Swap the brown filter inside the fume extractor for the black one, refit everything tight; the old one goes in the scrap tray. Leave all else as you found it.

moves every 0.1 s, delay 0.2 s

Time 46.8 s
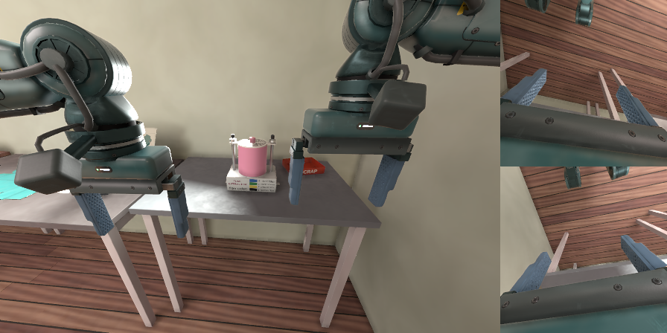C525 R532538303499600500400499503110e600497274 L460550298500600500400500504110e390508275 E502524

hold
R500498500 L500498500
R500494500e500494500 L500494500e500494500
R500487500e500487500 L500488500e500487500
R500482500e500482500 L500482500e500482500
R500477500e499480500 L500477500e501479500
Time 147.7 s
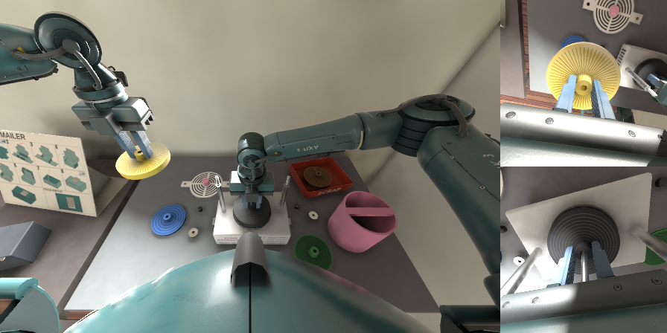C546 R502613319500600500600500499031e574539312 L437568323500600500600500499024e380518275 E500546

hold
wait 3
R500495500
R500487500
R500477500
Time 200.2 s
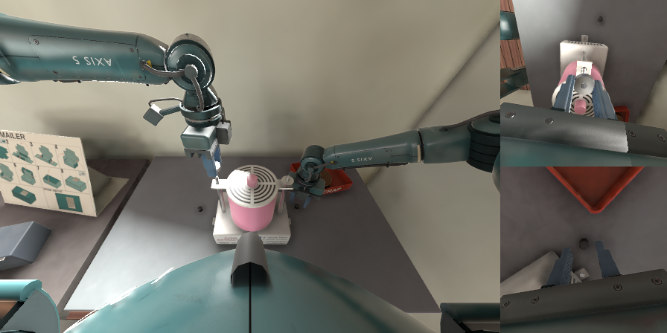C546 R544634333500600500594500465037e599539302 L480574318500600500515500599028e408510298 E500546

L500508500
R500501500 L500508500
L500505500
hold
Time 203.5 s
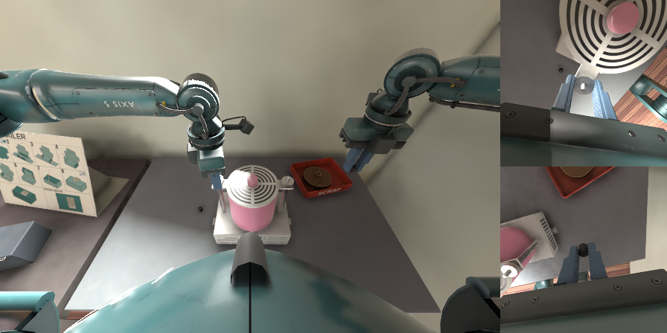C546 R565575323500600501600500497015e622518275 L480585318499600500512500401028e407525303 E500546

R502498501 L504501500499559499500e500504501
L503501500499559499500
L503501499499560499500
L503501499499560500500
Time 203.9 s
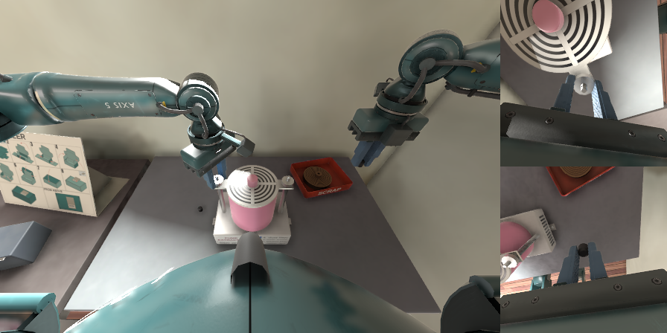C546 R567571323500600500600500500015e623517273 L480585318499600501430500428028e407526303 E500546

L503501499499560500500
L502501499499559500500e501504501
L502501498499559500500
L501501498499560500500
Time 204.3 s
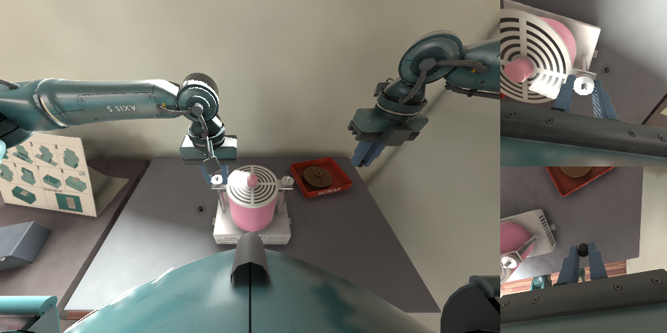C546 R567571323500600500600500500015e623517273 L480585318500600501400500509028e407529303 E500546

L501501499499558501500
L501501499499554501500e501501501
Re499496499 L500501499499546500500
L500501499499527500500
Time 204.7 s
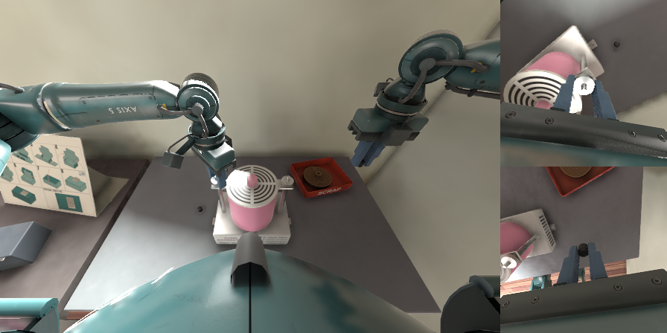C546 R567571323500600500600500500015e623517273 L480585318500600501443500582028e407531303 E500546

hold
L500501500499502500500
hold
hold
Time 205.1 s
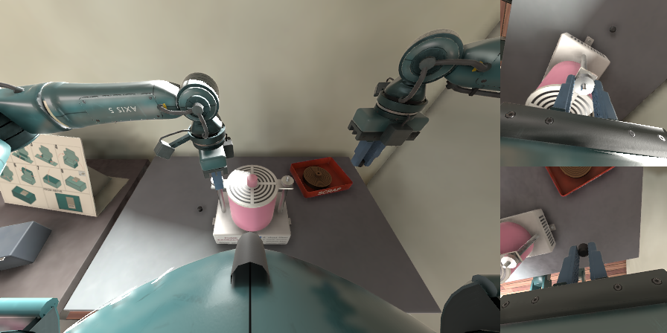C546 R567571323500600500600500500015e623516273 L480585318500600500473500596028e407531303 E500546

L500501500500500500513
hold
L500501500499499500500
hold
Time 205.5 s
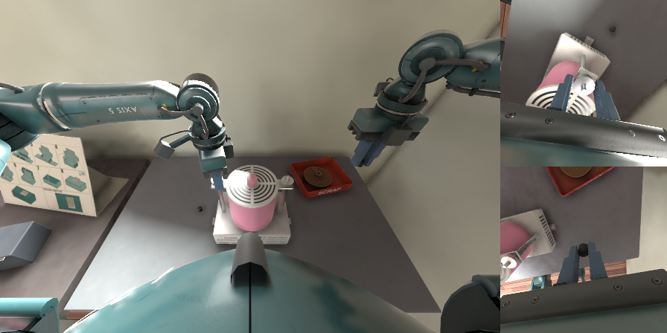C546 R567571323500600500600500500015e623516273 L480585318500600501474499596038e407531303 E500546

L500500500500497500500
L500499500500481500500
L500499500500463500500
L500500500500451501500
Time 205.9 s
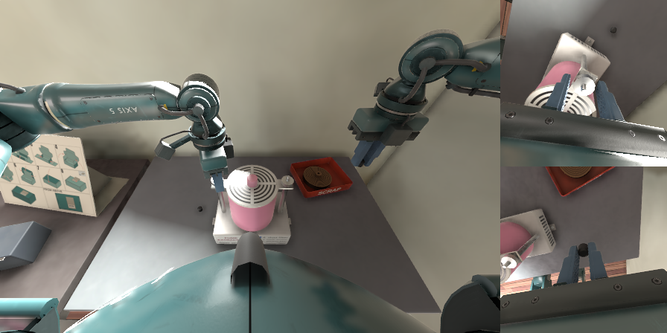C546 R567571323500600500600500500015e623516273 L480585318500600500468500595041e407531303 E500546

L500500500500445501500
L500500500500443500500e499494499
L500500500500442500500
L499500500500441500500
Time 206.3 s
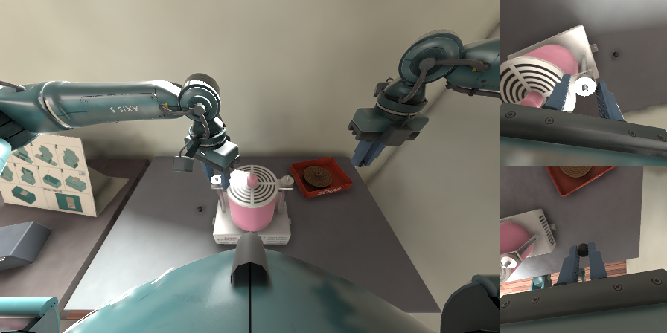C546 R567571323500600500600500500015e623516273 L480585318500600500412500547041e407530303 E500546

L500500500501442500500
L500500500501441500500
L500500500500441500500e500493499
L500500500500442500500
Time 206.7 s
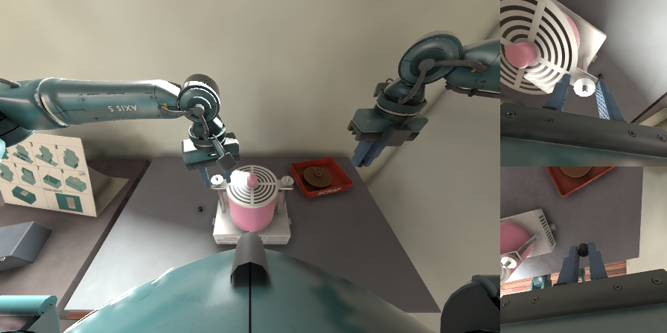C546 R567572323500600500600500500015e623516273 L480586318500600500408500460041e407529303 E500546

L500500500500442500500
L500500500500441500500
L500500500500441500500
L500500500500442500500e502493499
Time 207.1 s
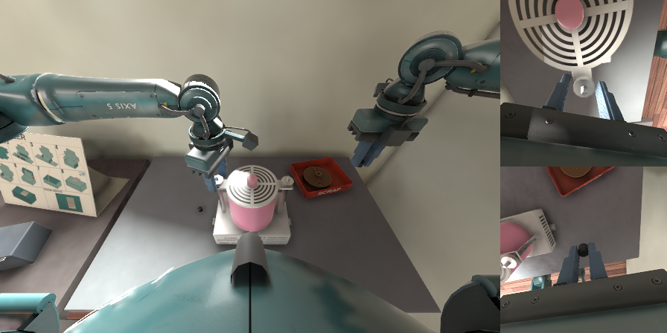C546 R567572323500600500600500500015e623516273 L480586318500600500473500404041e407526303 E500546

L500500500501441500500
L500499500501441500500
L500499500500442500500
L500500500500441500500e502492499
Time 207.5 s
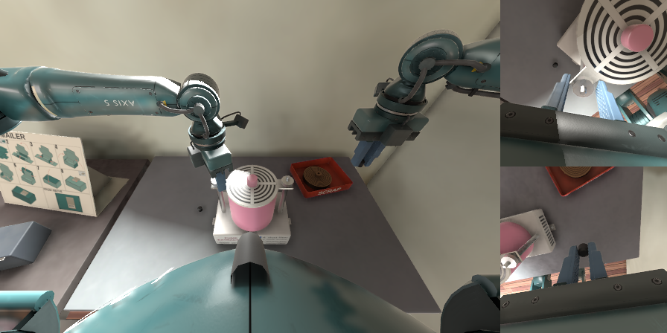C546 R567571323500600500600500500015e623516273 L480585318500600500558500418041e407524302 E500546

L500500500500441500500
L500500500500442500500
L500500500500441500500
L500500500500442500500
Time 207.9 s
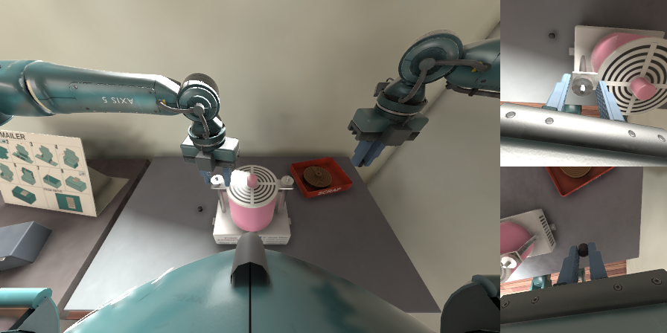C546 R567571323500600500600500500015e623516273 L480585318500600500600500494041e408521302 E500546

L500500500500441500500e502490498
L500500500500442500500
L500499500500443500500
L500500500500448500500
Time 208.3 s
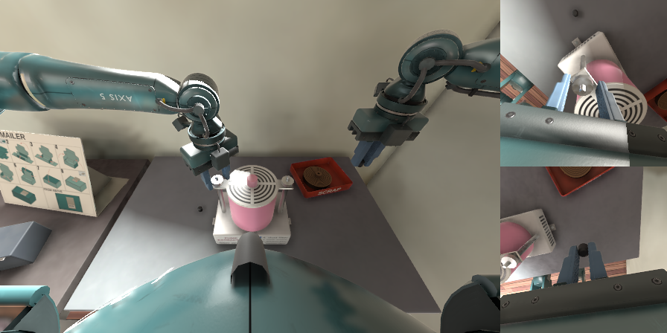C546 R567571323500600500600500500015e623516273 L480585318500600500567500574041e408518301 E500546

L500500500500456500460
L501500500500473500500
hold
L500500501
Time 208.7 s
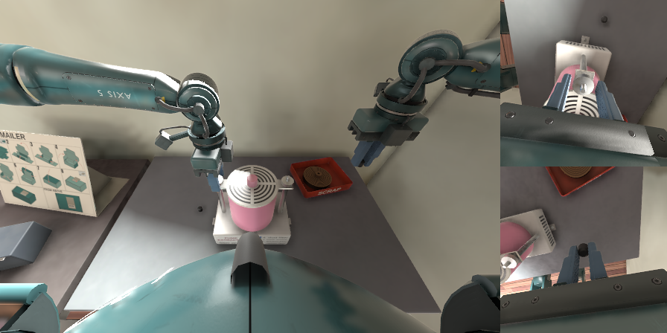C546 R567571323500600500600500500015e623516273 L480585318500600500502500600035e409515301 E500546

L500500501500503500500
L500500501500519500500
L500500501500537500500
L500500501500549500500e499504501
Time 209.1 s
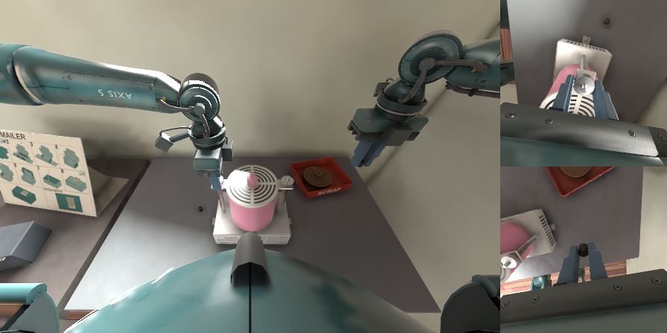C546 R567571323500600500600500500015e623516273 L480585318500600500504500600030e409515301 E500546

L500500501500556500500
L500500501500559500500
L500500502500560500500
L501500502500559500500
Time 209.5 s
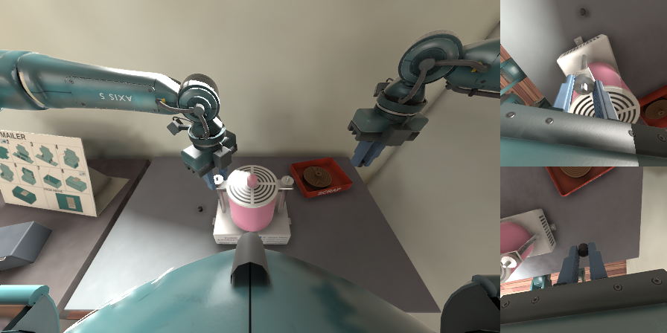C546 R567571323500600500600500500015e623516273 L480585317500600500571500570030e408517301 E500546

L501500502500559500500e499505501
L501500502500559500500
L502500502500559500500
L502500502500559499500
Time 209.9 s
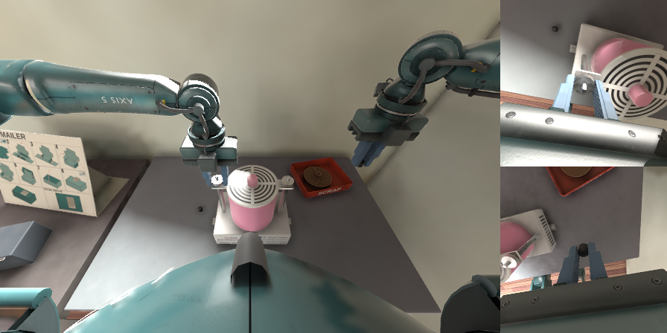C546 R567571323500600500600500500015e623516273 L480585317500600499599500488030e408521302 E500546

L502501502501559499500e500505501
L503501502500560499500
L503501502500560499500
L503501501500560499500e500505501
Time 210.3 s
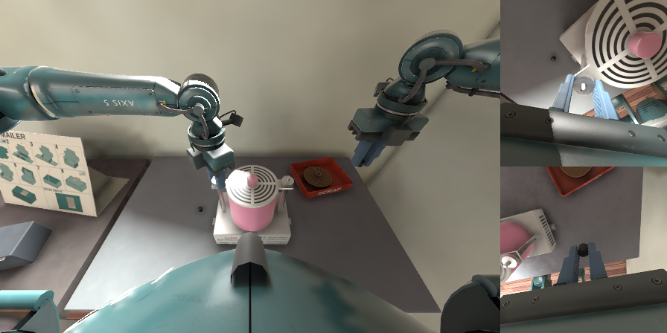C546 R567571323500600500600500500015e623516273 L480585318499600500554500416030e407523302 E500546

L503501501500559499500
L503501501499560499500
L503501500499560499500
L503501500499560499500e501504501
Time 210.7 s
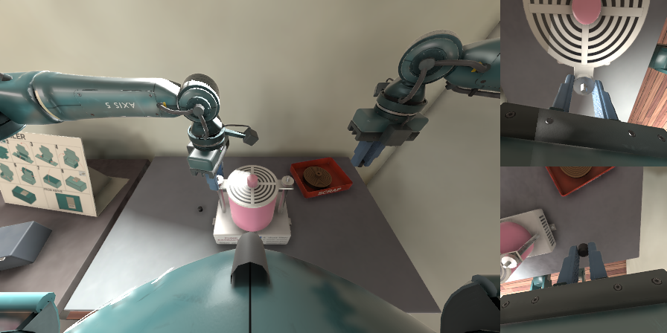C546 R567571323500600500600500500015e623516273 L479585318499600501468500405030e407525303 E500546

L503501500499560499500
L503501499499559499500
L502501499499559500500
L502501499499560500500e501503501
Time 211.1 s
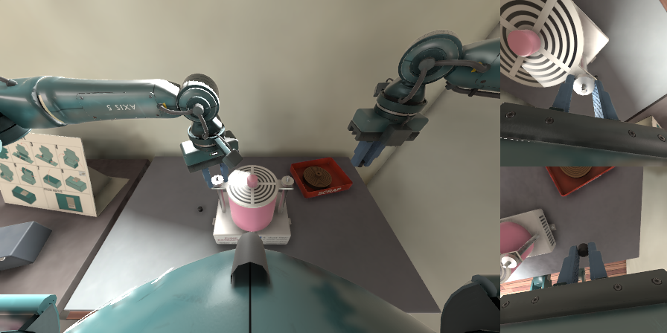C546 R567571323500600500600500500015e623516273 L480586318500600500406500465030e407528303 E500546

L502501499499560500500
L501501499500559500500
L501501499500559499500
L501501499499554500500
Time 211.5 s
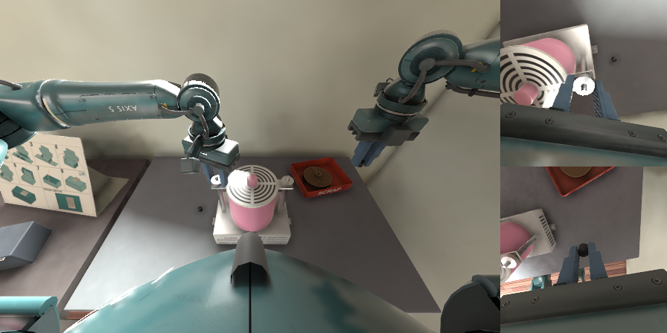C546 R567571323500600500600500500015e623516273 L480585318500600500414500551030e407529303 E500546

L501501499499545500500e502501501
L500501500499527500500
L500501500
hold
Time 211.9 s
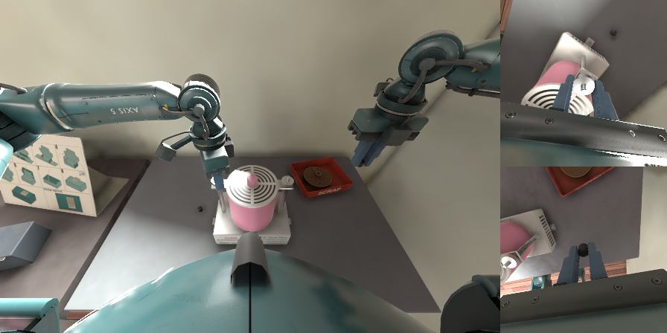C546 R567571323500600500600500500015e623516273 L480586318500600500470500595030e407531303 E500546

L500501500500500500500
hold
L500501500500500500512
hold
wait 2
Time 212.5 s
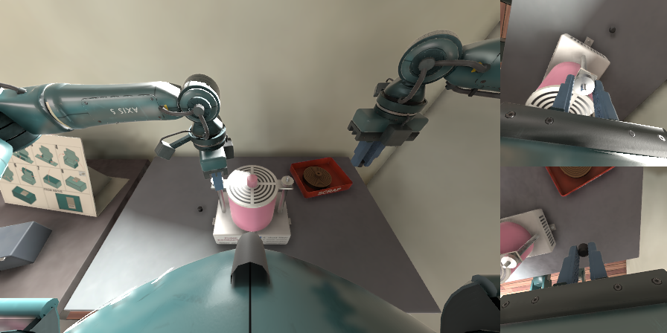C546 R567571323500600500600500500015e623516273 L480586318500600500473500596032e407531303 E500546

L500500500500497500500
L500500500500485500500
L500500500500471500500
L500500500500458500500
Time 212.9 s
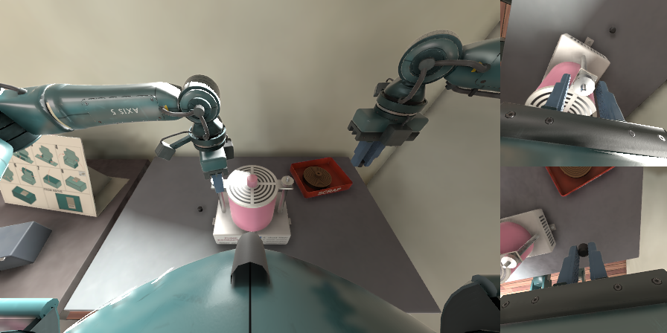C546 R567571323500600500600500500015e623516273 L480586318500600500471500596042e407531303 E500546

L500500500500448500500
L500499500500443500500e500494499
L500499500500442500500
L500500500500442500500
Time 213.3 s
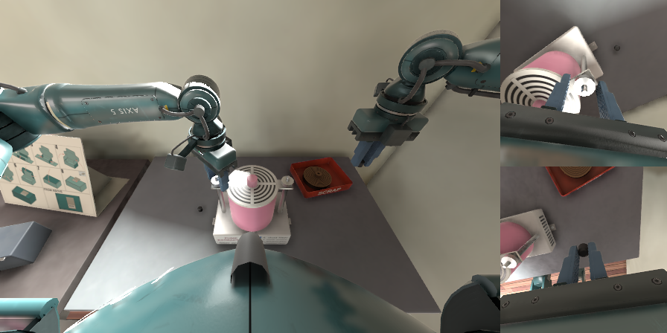C546 R567571323500600500600500500015e623516273 L480586318500600500422500563042e407531303 E500546

L500500500500442500500
L500500500501443500500
L500500500501444500500e500493499
L500500500500443500500
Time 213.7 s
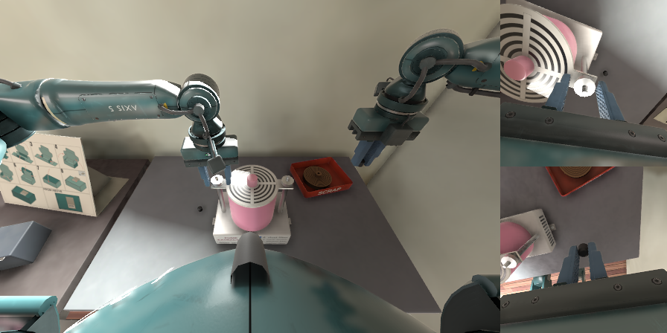C546 R567571323500600500600500500015e623516273 L480585318500600500402500480042e407529303 E500546

L500500500500443500500
L500500501500444500500
L500500500500444500500e501493499
L500500500500443500500
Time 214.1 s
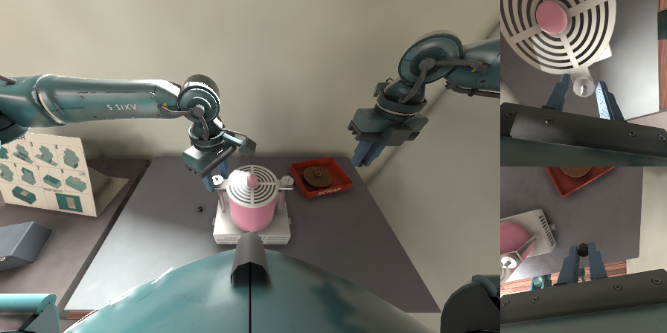C546 R567571323500600500600500500015e623516273 L480586318500600500452500412042e407527303 E500546

L500500500500443500500
L500500500500442500500
L500500500500442500500
L500500500500442500500e502492499
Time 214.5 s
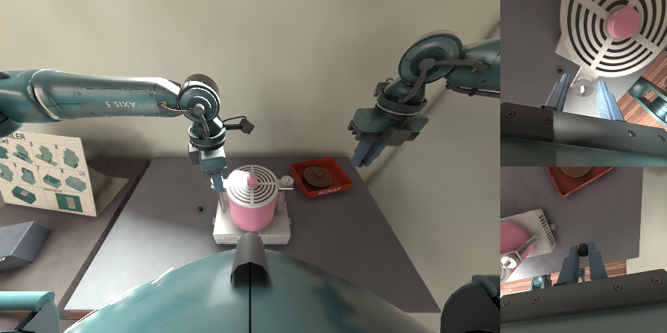C546 R567571323500600500600500500015e623516273 L480586318500600500536500407042e407524302 E500546

L500499500500443501500
L500499500501444501500
L500500500501444500500
L500500500500443500500
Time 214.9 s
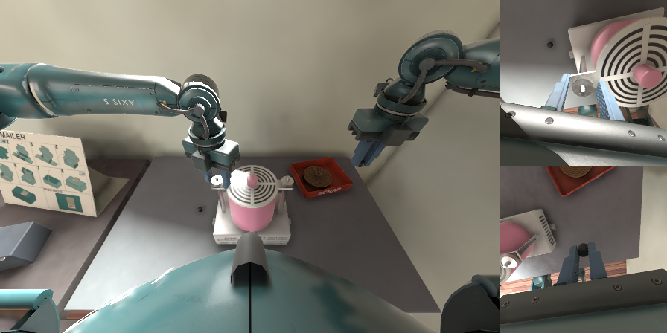C546 R567571323500600500600500500015e623516273 L480586318500600500595500468042e408522302 E500546

L500500500500442500500
L500500500500443500500e502491498
L500500500500444500500
L500500500500453500500
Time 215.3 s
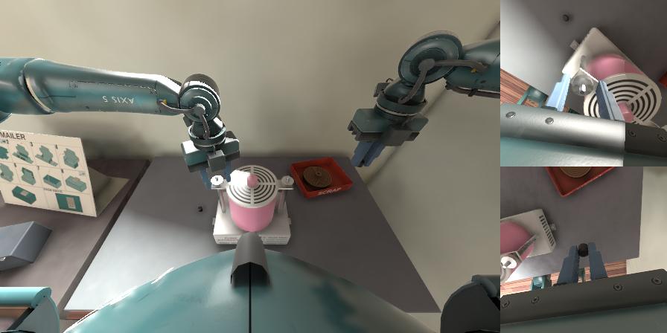C546 R567571323500600500600500500015e623516273 L480586318500600500586500552042e408520302 E500546

L500500500500464500460
L500500500500480500460
L500500500500493500464
hold
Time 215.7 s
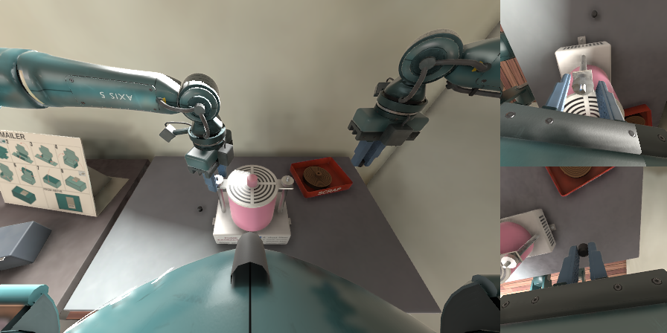C546 R567571323500600500600500500015e623516273 L480585318500600500531500595036e409516301 E500546

hold
hold
L501500501500517500500
L501500501500535500500
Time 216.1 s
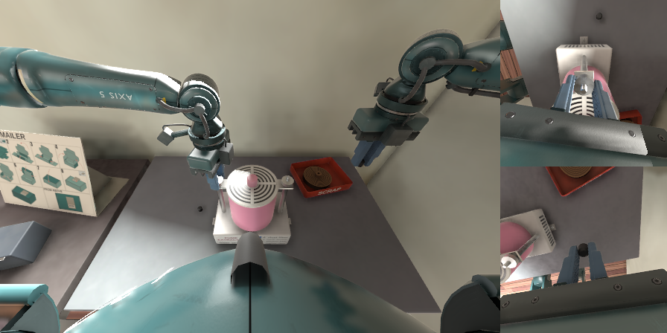C546 R567571323500600500600500500015e623516273 L480585318500600500524500597028e409516301 E500546

L501500501500547500500e499504501
L501500501500555500500
L501500501500559500500
L501500502500560500500
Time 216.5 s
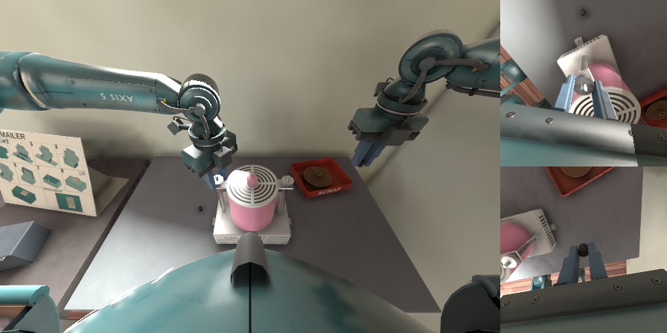C546 R567571323500600500600500500015e623516273 L480585318500600500571500570028e408518301 E500546

L501500502500559500500e499505501
L501500502500559500500
L502500502499561500500
L502500502499560500500
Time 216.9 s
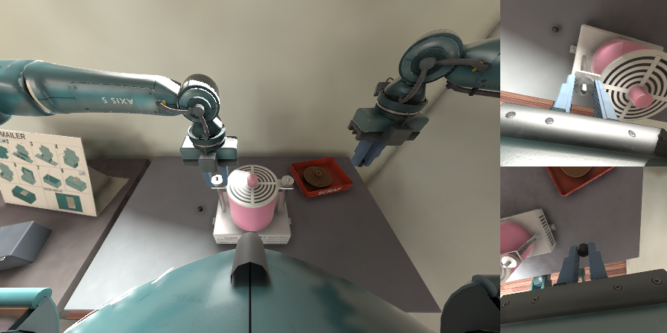C546 R567571323500600500600500500015e623516273 L480585318500600500599500489028e408521302 E500546

L502500502500559499500e500504501
L502500501500560499500
L503500501500559499500
L503500501499559499500
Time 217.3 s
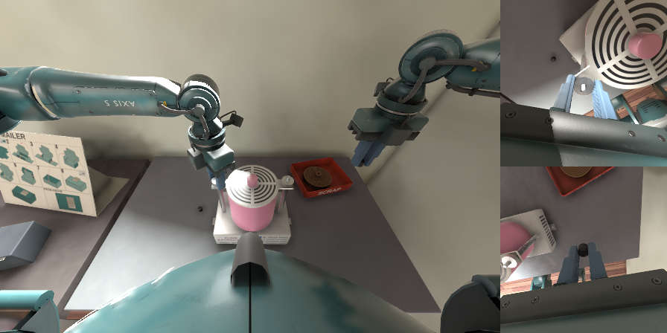C546 R567571323500600500600500500015e623516273 L480586318499600500554501416028e408524302 E500546

L503500501499560499500
L503500501499560499500e498503500
L503500500499559499500
L503500500499559499500
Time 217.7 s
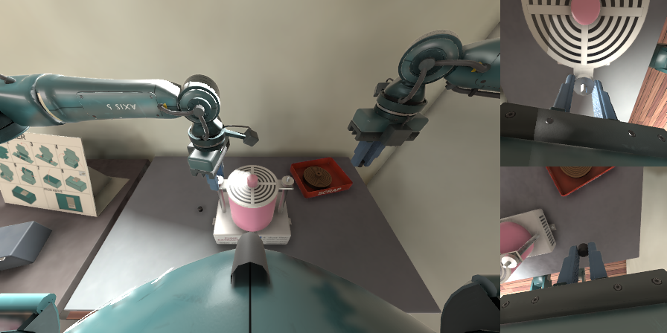C546 R567571323500600500600500500015e623516273 L480586318499600501468500405028e407527303 E500546

L503500500499560499500
L502500500499560500500
L502500500499560500500e501503501
L502500499499560500500
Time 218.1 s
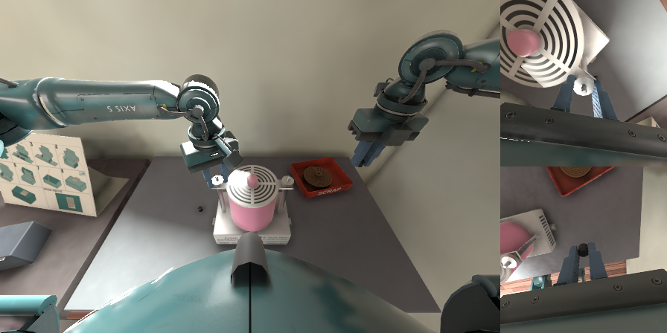C546 R567571323500600500600500500015e623516273 L480586318500600501407500465028e407528303 E500546

L502500499499560500500
L502500499499560500500
L501500500499552500500e502502501
L501500500500542500500
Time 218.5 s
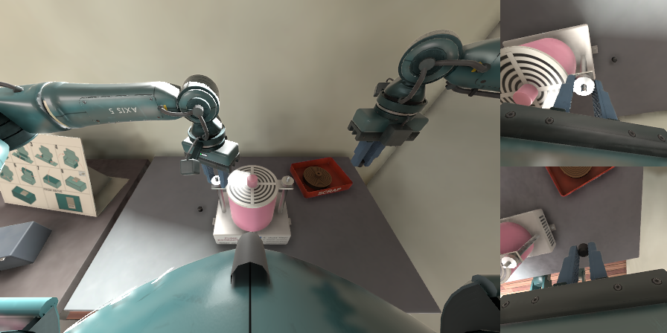C546 R567571323500600500600500500015e623516273 L480586318500600500414500550028e407530303 E500546

L501500500500526500500
hold
L500500499500504500500
hold
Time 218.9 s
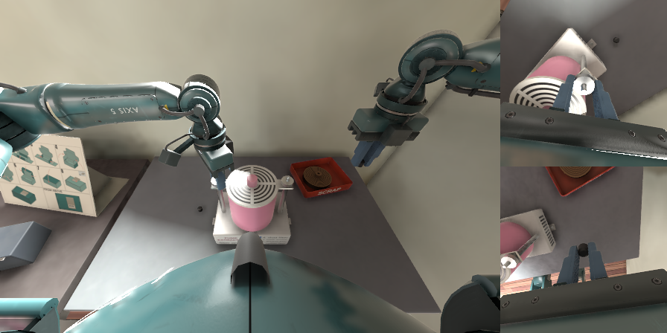C546 R567571323500600500600500500015e623516273 L480586318500600500447500585029e407531303 E500546

R498500500 L500500499500502500522
R490499499
R480498497
R467498497
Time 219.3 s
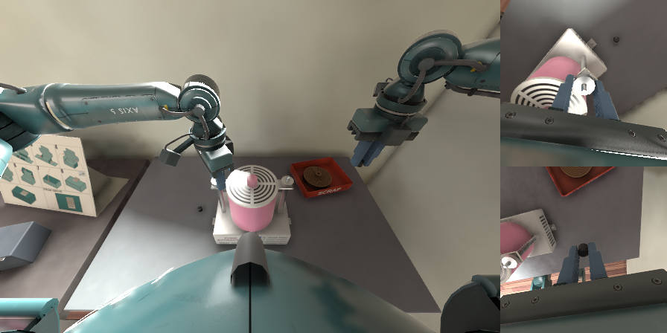C546 R566571323500600500600500499015e623516273 L480586318500600500448500585035e407531303 E500546

R456497496 L500499501
R449496495 L500495501
R449496495e466482526 L499489500
R451496496 L500482499
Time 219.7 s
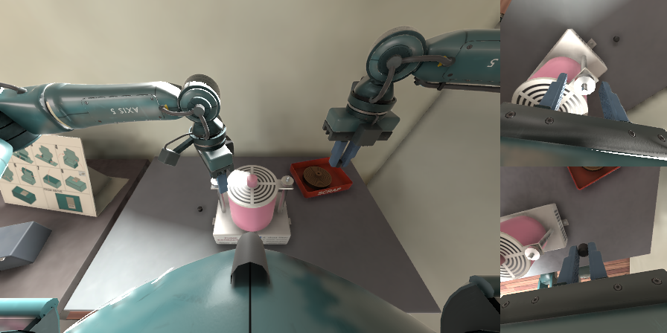C546 R550570321500600500600500500015e616511281 L480585318500600500449500586051e407531303 E500546

R453496496 L499477500
R464498496 L493474503500495500500
R476499498 L484474506500488500486
R488499499 L473486511500478500500e479492486
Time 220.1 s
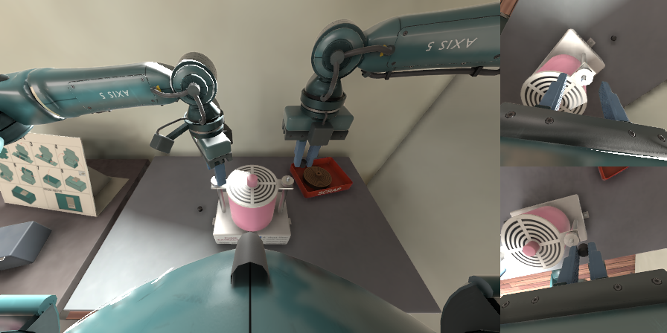C546 R529568319500600500600500500015e600504292 L480577318500600500448500585051e407528303 E500546

L464503515500471500500e474501483
L466519515500468500500e475509484
L473530512500468500500e481514488
L477540510500466500500e485516490
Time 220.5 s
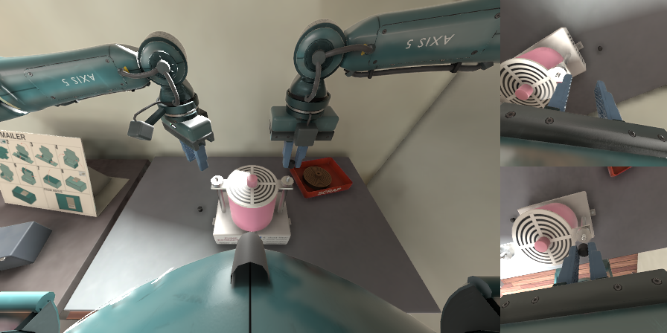C546 R524568319500600500600500500015e595503295 L467574323500600500421500562037e399525297 E500546

L479546509500465500500
L483550507500471500500
L488551505500480500500
L494552503500489500500
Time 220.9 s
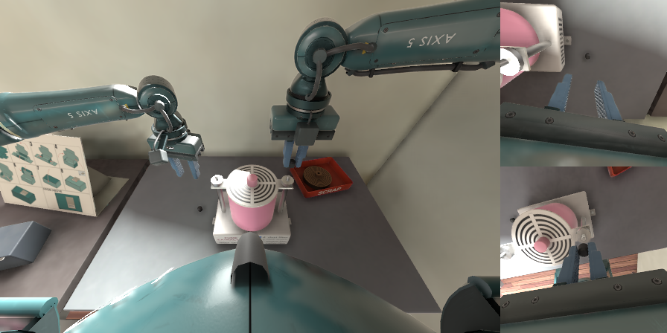C546 R524568319500600500600500500015e595503295 L457592327500600500401500515037e392532293 E500546

L498552501501496500500
L500551500
L500548500
L500537500
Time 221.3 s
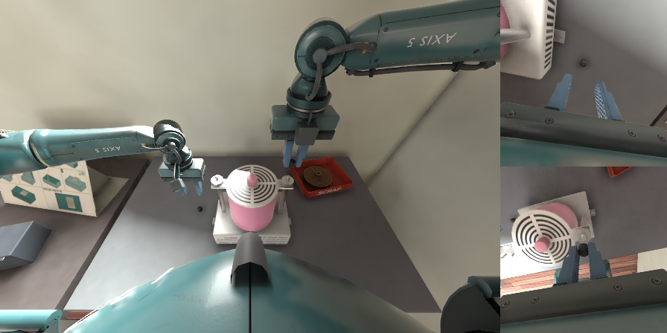C546 R524568319500600500600500500015e595503295 L455615328500600500400500500037e391543292 E500546

L500524500500500500500
L500512500
hold
hold
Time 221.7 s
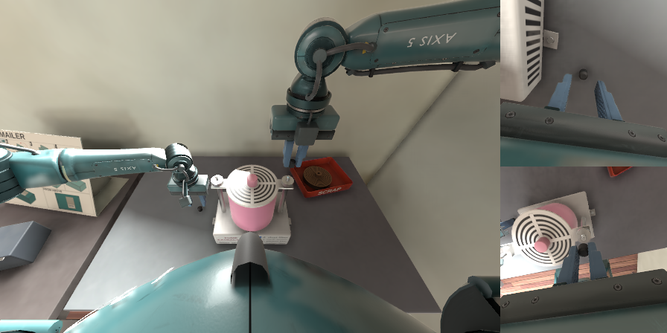C546 R524568319500600500600500500015e595503295 L455629328500600500400500500037e393550293 E500546

hold
hold
R500509500 L500507501
R500517499 L500515502e505504503
R500519499 L500517502
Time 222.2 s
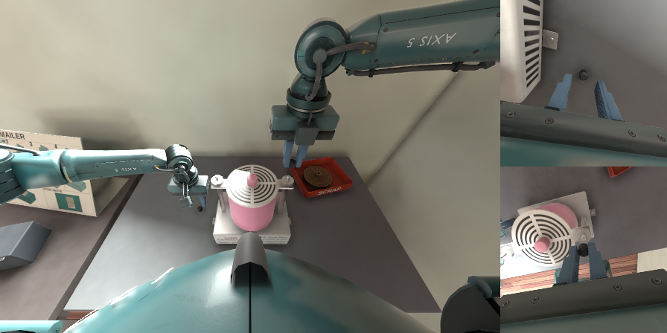C546 R524568319500600500600500500015e595503295 L455630328500600500400500500037e393551293 E500546

R500517500 L500514501
R500514500 L500513499
R500510500 L500510500
R500506500 L500505500
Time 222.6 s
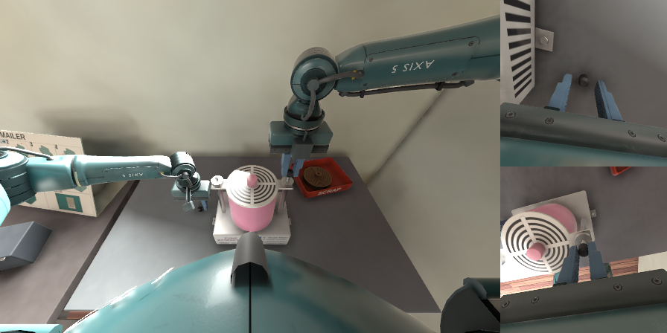C546 R524577319500600500600500500015e595507296 L455637329500600500400500500037e395553294 E500546

hold
hold
R500499500
hold
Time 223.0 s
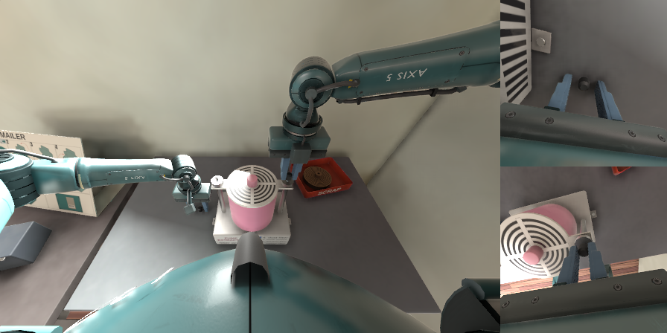C546 R524579318500600499600500500015e594508297 L455639329500600500400500501037e395555294 E500546

hold
R500506500 L500500500500500500463
R500512500
R500515500
R500519500
